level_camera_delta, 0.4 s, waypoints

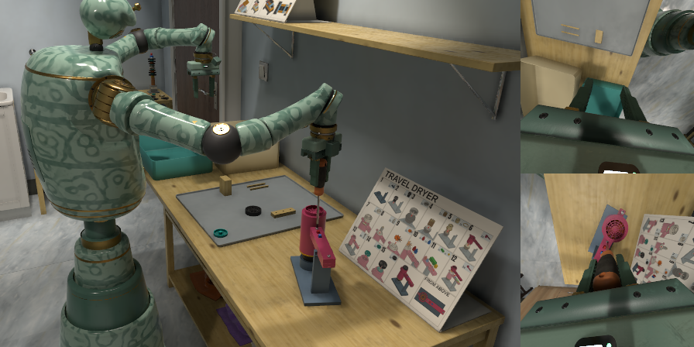R 172 483 1159, 1 100 1, 71 -1 71, 33. L -199 402 1760, 0 100 -1, -89 0 -46, 50. Base. Camera 792, 1 38 93, 100 -3 0

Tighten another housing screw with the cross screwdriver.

R504505500500614501490 L501500500 B500500500
